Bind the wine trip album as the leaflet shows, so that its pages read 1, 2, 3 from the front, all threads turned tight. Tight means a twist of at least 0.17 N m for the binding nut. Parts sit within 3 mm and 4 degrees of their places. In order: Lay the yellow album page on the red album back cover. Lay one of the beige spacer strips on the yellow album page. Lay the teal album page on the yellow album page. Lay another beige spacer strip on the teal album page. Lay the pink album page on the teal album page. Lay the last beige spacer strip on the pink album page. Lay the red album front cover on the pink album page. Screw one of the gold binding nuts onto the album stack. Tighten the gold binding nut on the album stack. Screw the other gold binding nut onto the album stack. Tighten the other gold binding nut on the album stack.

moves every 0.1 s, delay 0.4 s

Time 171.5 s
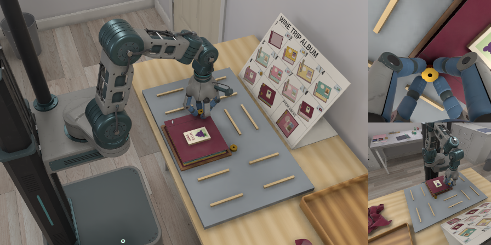C548 R513761501500600500403500474023t500479657i521500658m500522658r480500658e457663469

R500499500500557500500r524500486
R500500500500557500500
R500500500500557500500
R500499500500557500500
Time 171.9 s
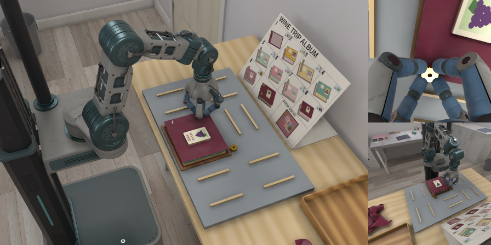C548 R513761501500600500408500538018t500482656i519500656m500518656r482500656e457663469

R500499500500557500500
R500499500501557500500
R500500501501557500500
R500499501500557500500e501502499
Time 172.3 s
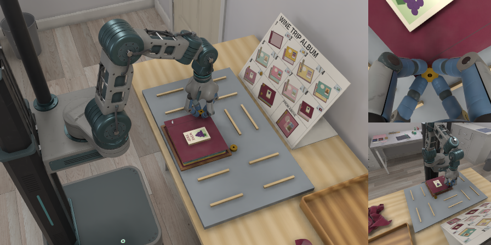C548 R513761501500600500467500594018t500482656i519500656m500518656r482500656e457662469

R500499501500557501500
R500500499501558500500
R500500500500557500500
R500499500500557500500
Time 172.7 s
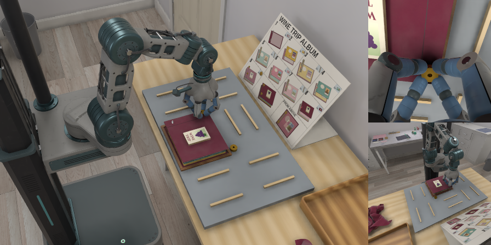C548 R513761501501600500548499588018t500482656i519500656m500518656r482500656e457662469

R500499500501557500500
R500499500501557500500
R500499500500557500500
R500500500500557500500
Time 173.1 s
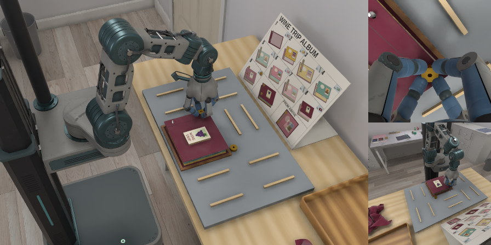C548 R513761501500600500597500522018t500482656i519500656m500518656r482500656e457662470

R500500500500557500500
R500499500501557500500
R501499500500557500500
R501499500500557500500e500501500
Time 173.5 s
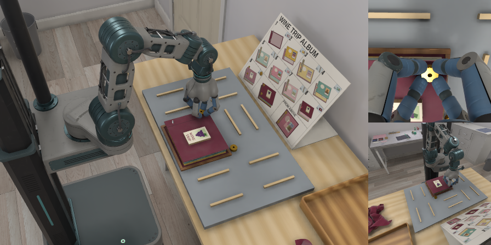C548 R513761501500600500582500442018t500482656i519500656m500518656r482500656e457661470

R500500500500557500500
R500499500501557500500
R500499500500557500500
R500499500500554500500
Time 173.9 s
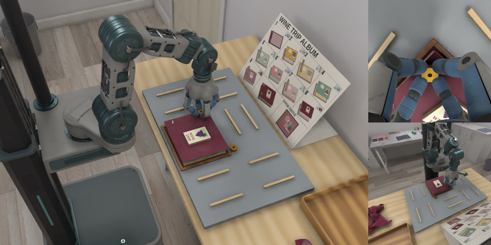C548 R513761501500600500511500401018t500482656i519500656m500518656r482500656e457661471

R500499500500534500500i477499487m499476486r524499486
R500500500500513500500i477499487m499476486r524499486
Ri477499487m499476486r524499486
Ri477499487m499476486r524499486
